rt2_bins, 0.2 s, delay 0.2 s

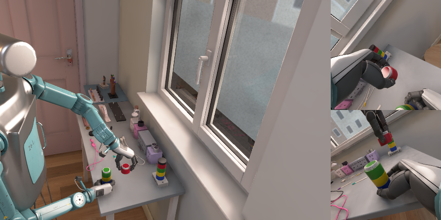R 404 99 14, 17 91 -37, 98 -18 0, 24, tips 15 20 124, 14 73 125, 6 45 63. L 494 62 126, 0 0 -100, -100 5 0, 37, tips 16 -20 124, 24 -72 126, 6 -73 126. Base. Camera 376 -864 980, 25 84 -49, 97 -23 11

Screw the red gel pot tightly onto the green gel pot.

0 128 128 128 128 128 128 231 128 128 128 128 128 128 128 128 128 104 138 125 128 128 164 196 128 128 128 128 128 128 128 128 128 128 128 128
